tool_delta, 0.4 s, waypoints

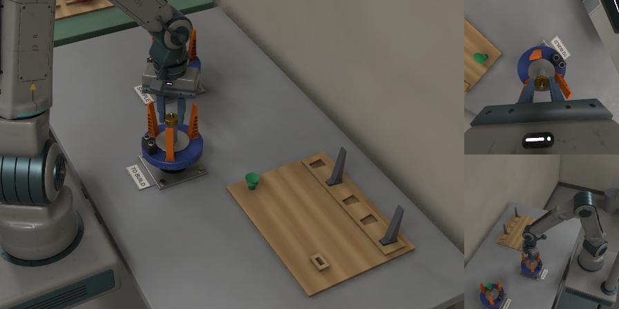R -94 969 1181, 0 100 0, -99 0 13, 29. Base. Camera 1113, 2 67 74, 100 -4 0

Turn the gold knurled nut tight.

R500500501500500500512 B500500500
